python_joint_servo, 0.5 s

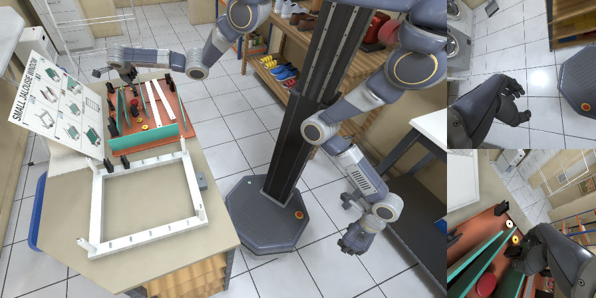R joints 81 44 -35 54 -14 -82 55, 217 -735 919, -21 9 -97, -35 -94 -1, 23, tips 15 20 124, 15 74 125, 6 43 74, -10 40 66, -21 39 60. L joints 87 -20 -9 85 10 -63 -82, 150 348 706, -42 0 -91, -91 0 42, 38, tips 15 -20 124, 21 -73 125, 4 -74 125, -12 -74 122, -28 -76 110. Torso joints 704. Base. Camera 669 163 1547, -51 -39 -77, -62 78 1
right.servo_j([1.412, 0.769, -0.618, 0.940, -0.240, -1.431, 0.965])
right.gripper.move(0.023)
right.move_thumb(0.015, 0.020, 0.124)
right.move_index(0.015, 0.074, 0.125)
right.move_middle(0.006, 0.043, 0.074)
right.move_ring(-0.010, 0.040, 0.066)
right.move_little(-0.021, 0.039, 0.060)
left.servo_j([1.514, -0.343, -0.161, 1.480, 0.170, -1.104, -1.436])
left.gripper.move(0.038)
left.move_thumb(0.015, -0.020, 0.124)
left.move_index(0.021, -0.073, 0.125)
left.move_middle(0.004, -0.074, 0.125)
left.move_ring(-0.012, -0.074, 0.122)
left.move_little(-0.028, -0.076, 0.110)
torso.move(0.704)
base.move(0.000, 0.000, 0.000)

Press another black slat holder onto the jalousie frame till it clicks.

right.servo_j([1.409, 0.764, -0.617, 0.922, -0.246, -1.411, 0.976])
right.gripper.move(0.018)
right.move_thumb(0.015, 0.024, 0.124)
right.move_index(0.015, 0.069, 0.125)
right.move_little(-0.021, 0.040, 0.059)
left.gripper.move(0.039)
left.move_index(0.021, -0.074, 0.126)
